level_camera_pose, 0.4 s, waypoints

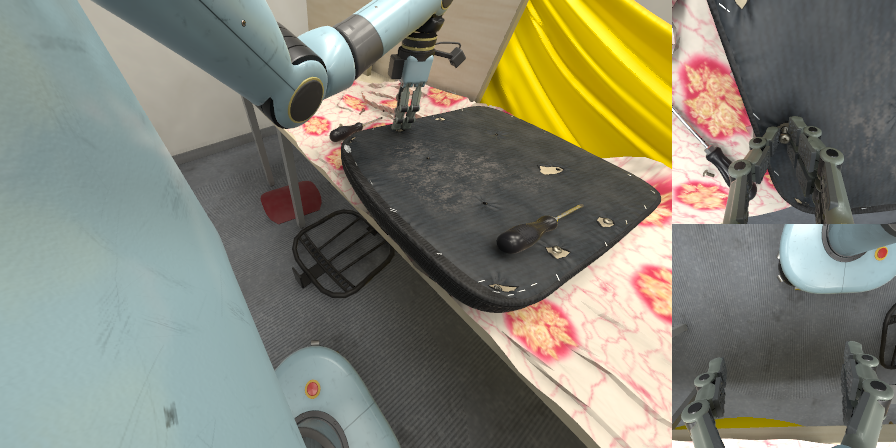R 253 361 -198, 0 100 0, -55 0 83, 104. L 158 278 539, 0 100 0, 12 0 -99, 9. Camera 1104, 0 78 62, 100 0 0
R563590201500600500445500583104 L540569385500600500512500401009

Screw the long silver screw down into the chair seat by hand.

L539569385500600501425501434009
